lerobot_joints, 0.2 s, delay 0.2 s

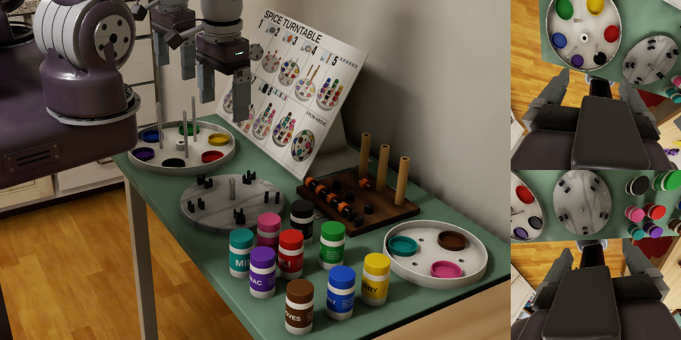R joints -15 12 22 126 0 20 15, 330 -118 246, 0 0 -100, 0 -100 0, 94. L joints -8 20 23 113 0 24 8, 388 144 229, 0 0 -100, 0 -100 0, 94. Torso joints 823. Base. Camera -275 -1000 704, 53 69 -48, 79 -61 0
{"right_j1.pos": -14.7, "right_j2.pos": 12.3, "right_j3.pos": 22.1, "right_j4.pos": 125.6, "right_j5.pos": 0.0, "right_j6.pos": 20.1, "right_j7.pos": 14.7, "right_grip.pos": 100, "left_j1.pos": -7.9, "left_j2.pos": 20.5, "left_j3.pos": 22.7, "left_j4.pos": 113.1, "left_j5.pos": 0.0, "left_j6.pos": 23.7, "left_j7.pos": 7.9, "left_grip.pos": 100, "t1.pos": 823.2, "forward.pos": 0.0, "left.pos": 0.0, "turn_left.pos": 0.0}

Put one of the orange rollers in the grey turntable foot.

{"right_j1.pos": -14.7, "right_j2.pos": 10.9, "right_j3.pos": 21.0, "right_j4.pos": 126.2, "right_j5.pos": 0.0, "right_j6.pos": 21.8, "right_j7.pos": 14.7, "right_grip.pos": 100, "left_j1.pos": -7.9, "left_j2.pos": 19.0, "left_j3.pos": 22.7, "left_j4.pos": 112.9, "left_j5.pos": 0.0, "left_j6.pos": 25.4, "left_j7.pos": 7.9, "left_grip.pos": 100, "t1.pos": 786.5, "forward.pos": 0.1, "left.pos": 0.0, "turn_left.pos": 0.0}
